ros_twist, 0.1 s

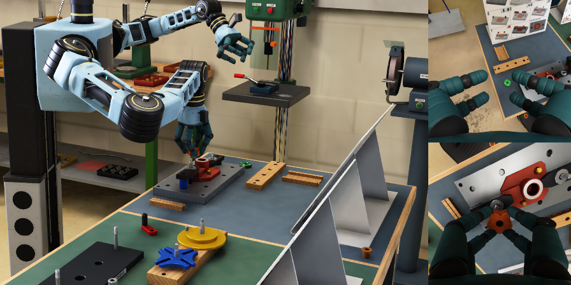R 381 -85 129, 2 6 -100, 68 73 6, 19, tips 19 -17 130, 19 18 130, -19 11 129, -19 -12 128. L 510 238 331, 56 -49 -67, -65 -76 0, 29, tips 19 23 109, 19 -23 109, -19 -23 109, -19 22 109. Base. Camera 511 -1755 655, -4 96 -29, 100 5 3

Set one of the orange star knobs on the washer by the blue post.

right_twist: {linear: {x: -0.006, y: 0.003, z: -0.001}, angular: {x: 0.00, y: 0.00, z: 0.00}}
right_gripper: {position: 0.004}
right_thumb: {thumb_x: 0.000, thumb_y: 0.000, thumb_z: 0.000}
right_index: {index_x: 0.000, index_y: 0.000, index_z: 0.000}
right_middle: {middle_x: 0.000, middle_y: 0.000, middle_z: 0.000}
right_ring: {ring_x: 0.000, ring_y: 0.000, ring_z: 0.000}
left_twist: {linear: {x: -0.001, y: 0.003, z: 0.000}, angular: {x: 0.00, y: 0.00, z: 0.00}}
left_gripper: {position: 0.029}
left_thumb: {thumb_x: 0.000, thumb_y: 0.000, thumb_z: 0.000}
left_index: {index_x: 0.000, index_y: 0.000, index_z: 0.000}
left_middle: {middle_x: 0.000, middle_y: 0.000, middle_z: 0.000}
left_ring: {ring_x: 0.000, ring_y: 0.000, ring_z: 0.000}
cmd_vel: {linear: {x: 0.000, y: 0.000}, angular: {z: 0.00}}
